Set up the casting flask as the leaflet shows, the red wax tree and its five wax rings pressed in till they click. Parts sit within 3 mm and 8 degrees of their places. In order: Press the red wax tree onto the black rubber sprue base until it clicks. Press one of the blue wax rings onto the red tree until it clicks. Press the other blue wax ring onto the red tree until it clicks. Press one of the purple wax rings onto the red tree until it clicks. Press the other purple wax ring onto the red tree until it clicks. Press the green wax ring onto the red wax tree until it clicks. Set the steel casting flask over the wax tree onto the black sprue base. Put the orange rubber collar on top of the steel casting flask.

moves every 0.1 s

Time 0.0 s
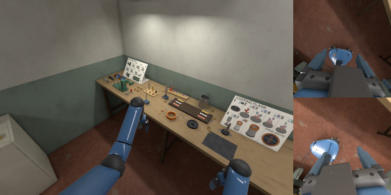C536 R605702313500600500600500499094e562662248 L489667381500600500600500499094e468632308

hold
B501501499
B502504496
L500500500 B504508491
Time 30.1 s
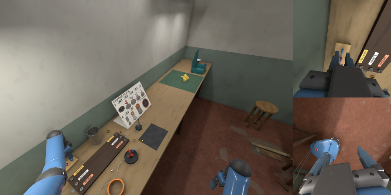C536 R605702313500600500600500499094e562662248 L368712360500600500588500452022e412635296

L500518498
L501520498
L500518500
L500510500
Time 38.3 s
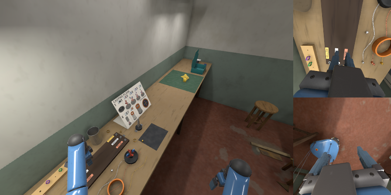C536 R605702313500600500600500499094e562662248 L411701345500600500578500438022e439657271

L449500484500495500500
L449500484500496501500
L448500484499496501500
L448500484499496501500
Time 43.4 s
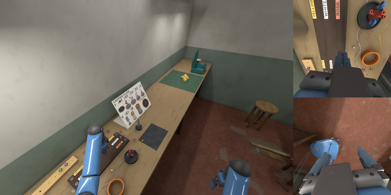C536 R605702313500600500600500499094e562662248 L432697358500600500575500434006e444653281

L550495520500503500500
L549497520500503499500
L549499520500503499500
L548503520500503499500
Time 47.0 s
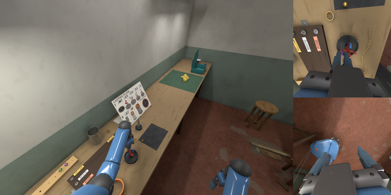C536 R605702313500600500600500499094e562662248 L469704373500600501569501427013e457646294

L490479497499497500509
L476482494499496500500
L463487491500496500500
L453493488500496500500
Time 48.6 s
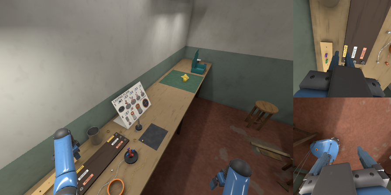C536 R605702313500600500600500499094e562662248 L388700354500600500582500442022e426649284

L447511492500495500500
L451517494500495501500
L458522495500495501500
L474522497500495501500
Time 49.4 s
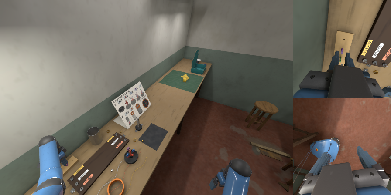C536 R604702313500600500600500499094e562662248 L363712350500600500588500452022e413640288

hold
L500510501
L499519501
L500520501
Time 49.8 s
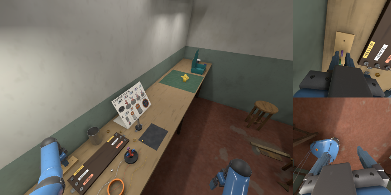C536 R605702313500600500600500499094e562662248 L363718350500600500588500452022e412639290

L500517501
L500510500
hold
hold
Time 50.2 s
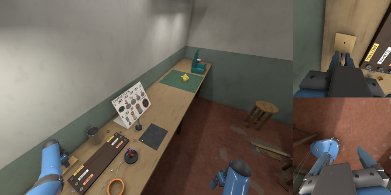C536 R605702313500600500600500499094e562662248 L363721351500600500588500452022e411638291

L500500499500500499478
hold
hold
hold
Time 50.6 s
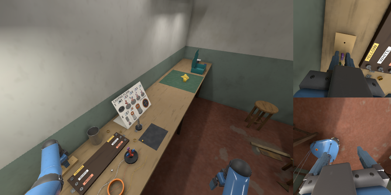C536 R605702313500600500600500499094e562662248 L363722350500600500588500452022e410637291

hold
L501499500
hold
hold
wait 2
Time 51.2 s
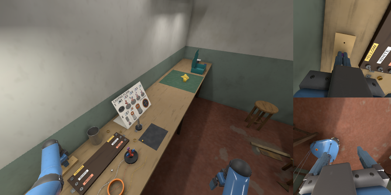C536 R605702313500600500600500499094e562662248 L363721351500600500588500452006e411637291

L500492500
L501484500
L507480501500502500500
L516479501500504500500
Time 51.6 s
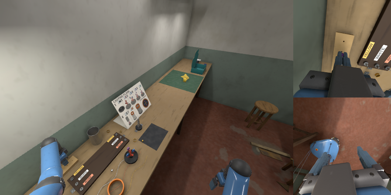C536 R605702313500600500600500499094e562662248 L365716351500600500587500451006e413640289

L529477502500505500500
L541477504500505500500
L548479505499505500500
L551482505499505500500
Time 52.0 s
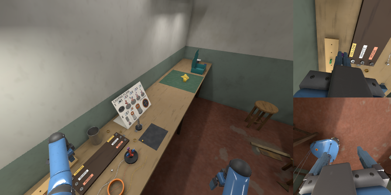C536 R605702313500600500600500499094e562662248 L381706352500600500583500444006e423647285

L552485505500505500500
L553488505500505499500
L553490505500504499500
L553491505500504499500
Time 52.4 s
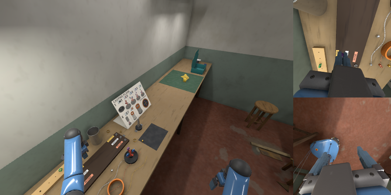C536 R605702313500600500600500499094e562662248 L403700355500600500579500439006e434652281

L554492505500504499500
L553492506500503500500
L553493506500503500500
L553494507500503499500
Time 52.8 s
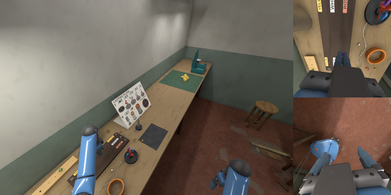C536 R605702313500600500600500499094e562662248 L427697357499600500576501435006e442653280

L553494507500502499500
L553494507500502500500
L553496507500503500500
L553498506500503499500
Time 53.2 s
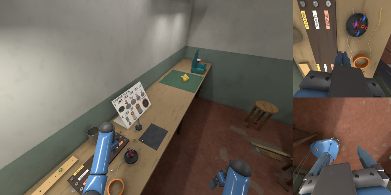C536 R605702313500600500600500499094e562662248 L450695361499600500573501432006e450653282

L553501506500503499500
L551504507500503499500
L544510506500503500500
L533517504500503500500
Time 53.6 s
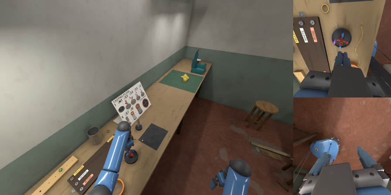C536 R604702313500600500600500499094e561662248 L472697364499600500570500429006e458650286

L519519502
L507517501500501499500
L501510500
hold
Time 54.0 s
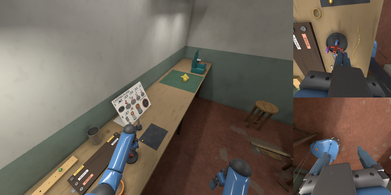C536 R604702313500600500600500499094e561662248 L477704364500600499568500427006e459650287

hold
hold
L500501500
L500507500
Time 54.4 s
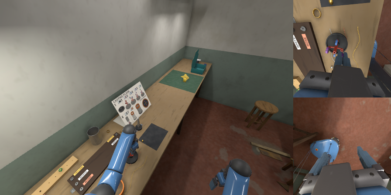C536 R604702313500600500600500499094e561662248 L477705364500600500568500427006e459650287

L499512500
L499510500
L500506500
L500505500
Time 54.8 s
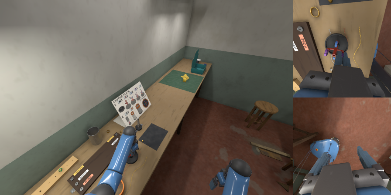C536 R605702313500600500600500499094e562662248 L477709364500600500568500427006e459650287

L500506500
L500506500
L500506500
L500508499
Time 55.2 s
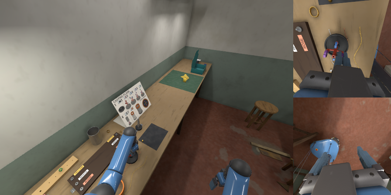C536 R604702314500600500600500499094e561662249 L477710365500600500568500427006e459650288

L500510499500501500500
L500512499
L500512500
hold
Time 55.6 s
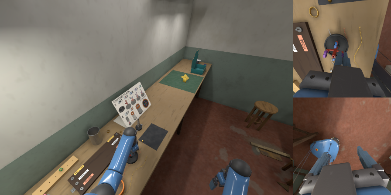C536 R605702314500600500600500499094e562662250 L477710366500600501568500427006e459650288

hold
L500501501
L500501500500500500510
L500501500500500500507
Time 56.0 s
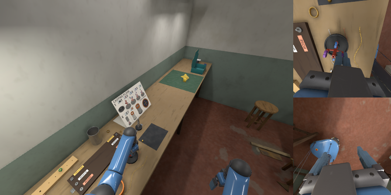C536 R605702313500600500600500499094e562662248 L477710364500600500568500427006e459650286

hold
L500500499
L500497499
L500490500
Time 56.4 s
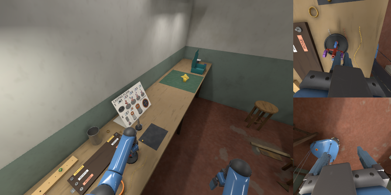C536 R605702313500600500600500499094e562662248 L477710364500600500568500427013e459650286

L500482500
L497478499500499500500
L493479498500498500509
L481480496500497500500
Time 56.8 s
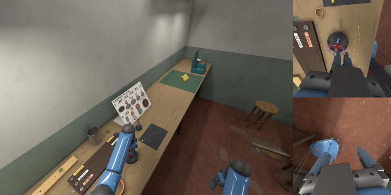C536 R604702313500600500600500499094e561662248 L475701364500600501569500428014e459650286

L468482494499497500500
L457488492499496500500
L451493491500496500500
L449497491500497500500
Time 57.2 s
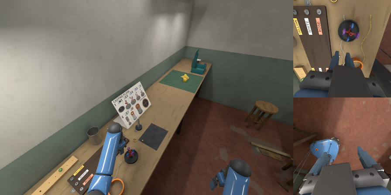C536 R605702313500600500600500499094e562662248 L459696361500600500573500432022e452653282

L448499491500497501500
L449501491500497501500
L449502490500497500500
L449503490500496500500
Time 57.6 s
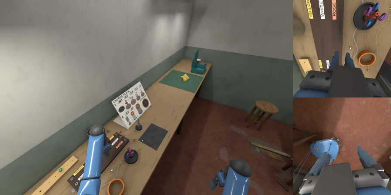C536 R604702313500600500600500499094e562662248 L433696356501600500576500435022e445654279

L449503491500496501500
L449503491500496501500
L449503491500495501500
L449503492500496500500
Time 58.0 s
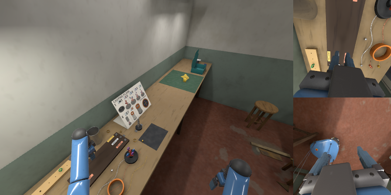C536 R605702313500600500600500499094e562662248 L411698352500600500581500441022e438654277

L449503491500496500500
L449503491500497501500
L449503491500497501500
L449504491500497500500
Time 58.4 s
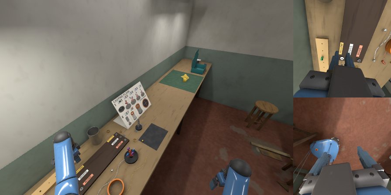C536 R605702313500600500600500499094e562662248 L388699348500600500583500445022e429652279

L449506491500497500500
L450508491500497501500
L451511491500497501500
L457517492500497501500
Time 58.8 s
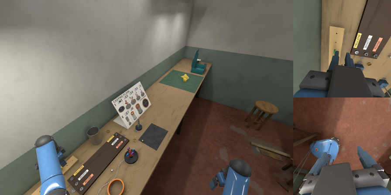C536 R605702313500600500600500499094e562662248 L369703344500600500585500448022e418647281

L465521494500497501500
L479521496500497501500
L492518499
L499511500
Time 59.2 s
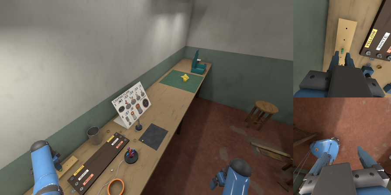C536 R605702313500600500600500499094e562662248 L359713342500600500587500451022e412643283

hold
hold
hold
hold
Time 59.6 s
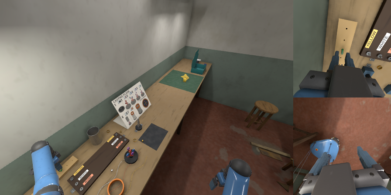C536 R604702313500600500600500499094e561662248 L358713342499600500587501451022e412643284

L500509499
L500518498500499499500
L500520499
L500517500500500500500
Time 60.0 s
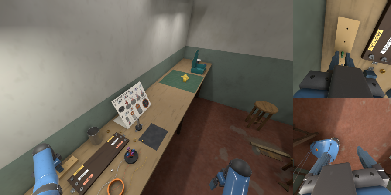C536 R605702313500600500600500499094e562662248 L358719342500600500588500452022e411642284

L501510500
hold
hold
L500500499500500500478
hold
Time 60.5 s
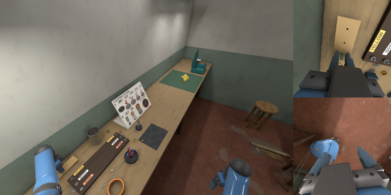C536 R605702313500600500600500499094e562662248 L359721342500600500588500452022e411642285

hold
hold
hold
hold
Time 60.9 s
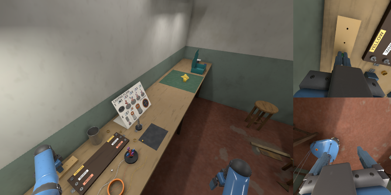C536 R605702313500600500600500499094e562662248 L359722342500600500588500452006e411642285

hold
hold
L500491500
L502481500
L509475502500502500500
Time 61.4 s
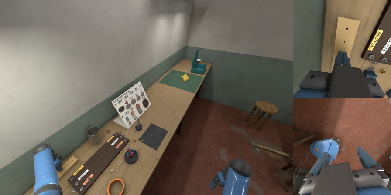C536 R605702313500600500600500499094e562662248 L359718342500600500588500452006e412643284

L518474504500503500500
L531475507500503500500
L543478510500503500500
L549482511499504499500
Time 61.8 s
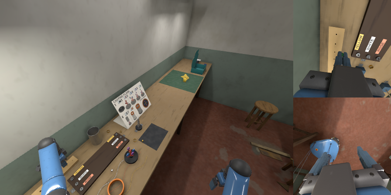C536 R605702313500600500600500499094e562662248 L372707345499600501585501448006e420648281

L551485511499504499500
L551488511500503499500
L551489512500503500500
L552490512500504500500
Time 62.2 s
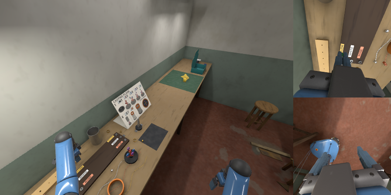C536 R605702313500600500600500499094e562662248 L394701350499600500582500443006e430652280

L551490511500504499500
L551489511500504499500
L551489511500505499500
L551490512500505499500
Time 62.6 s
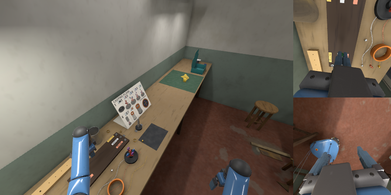C536 R605702313500600500600500499094e562662248 L416696355500600500578500438006e438653280

L551490512500504500500
L551490512500504500500
L551490511500504499500
L551491512500503499500
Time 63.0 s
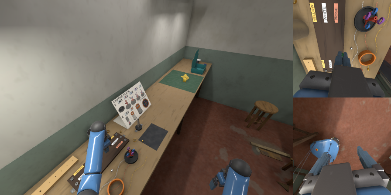C536 R605702313500600500600500499094e562662248 L439692361500600500574500433006e446652283

L551493512500503500500
L552496512500503500500
L551499512500503499500
L546506511500503499500
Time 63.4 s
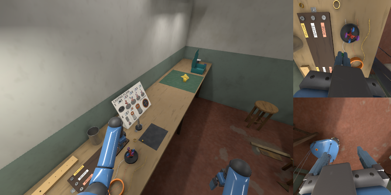C536 R605702313500600500600500499094e562662248 L459690365500600500572500430006e454649289

L539513509500503499500
L524518505500503500500
L510517502501502500500
L502511500
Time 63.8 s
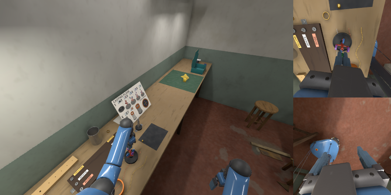C536 R604702313500600500600500499094e561662248 L473696369500600499569500427006e458647291

hold
hold
hold
L500501500
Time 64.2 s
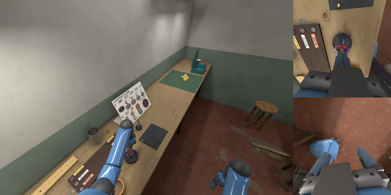C536 R605702313500600500600500499094e562662248 L473698369500600500568500427006e459648291

L500506500500501500500
L499511501
L499510500
L500507500
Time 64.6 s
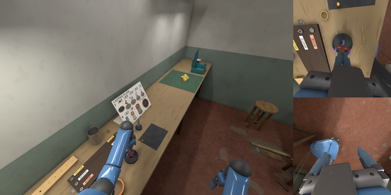C536 R605702313500600500600500499094e562662248 L473702369500600500568500426006e458648291

L500506499
L500506500
L500507500
L500506500
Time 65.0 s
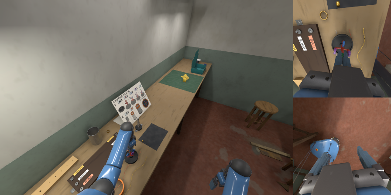C536 R604702313500600500600500499094e561662248 L473704369500600500568500426006e458648291

L500509499
L499511499
L499512499
L499512500
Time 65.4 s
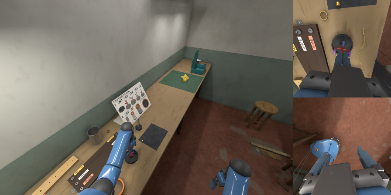C536 R604702314500600500600500499094e561662249 L473704370500600501568501426006e458648292

hold
hold
L499501501
L499501500499500500510
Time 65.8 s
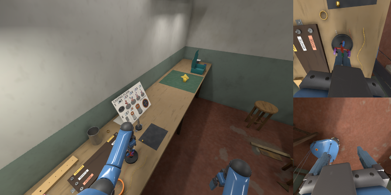C536 R604702313500600500600500499094e561662249 L473704370500600500568500426006e458648291

L500502500499500500507
L500501499
hold
hold
